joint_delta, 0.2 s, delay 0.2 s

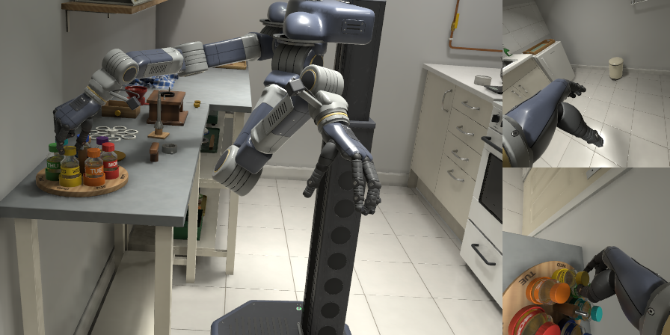R joints -29 82 -71 28 45 -56 7, 626 221 111, 26 -23 -94, 67 75 0, 15, tips 15 25 124, 15 66 125, 7 45 63, -10 43 56, -22 41 51. L joints 51 43 49 119 -30 -93 13, 63 646 185, 24 34 -91, 64 -76 -12, 96, tips 15 12 123, 21 -106 124, 4 -106 125, -13 -107 122, -28 -104 102. Torso joints 589. Base. Camera 289 1512 546, -8 -94 -34, -100 6 7

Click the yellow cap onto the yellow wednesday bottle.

R498498501497500503500485t500513497i502486496m500500501r500499501l501500501 B500500500
